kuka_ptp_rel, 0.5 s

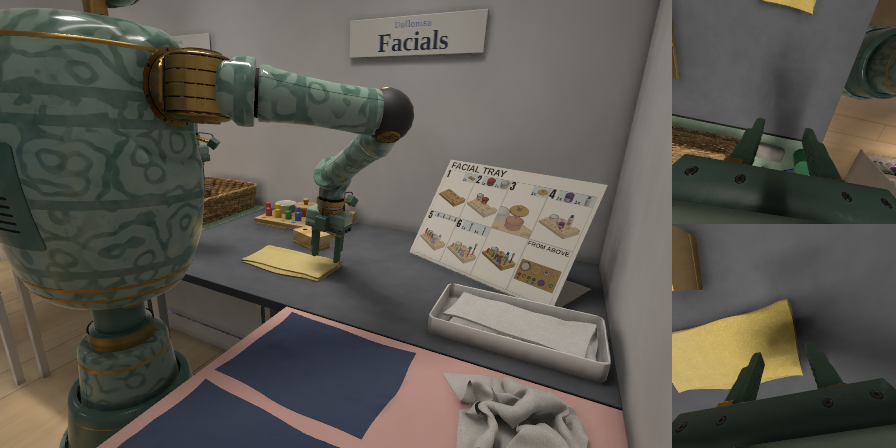R joints 87 51 -118 105 96 -65 75, 409 -256 51, -1 8 -100, 0 -100 -8, 54. L joints 69 43 -73 127 116 -124 33, 359 160 186, 2 1 -100, -100 1 -2, 49. Torso joints 375. Base. Camera -417 -749 448, 83 47 -31, 49 -87 1

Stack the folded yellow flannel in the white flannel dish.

R: PTP_REL {A1 -1.22, A2 -0.53, A3 -0.01, A4 -1.06, A5 -1.01, A6 1.06, A7 0.12}
L: PTP_REL {A1 -0.49, A2 5.67, A3 1.00, A4 4.69, A5 0.74, A6 0.93, A7 -1.27}
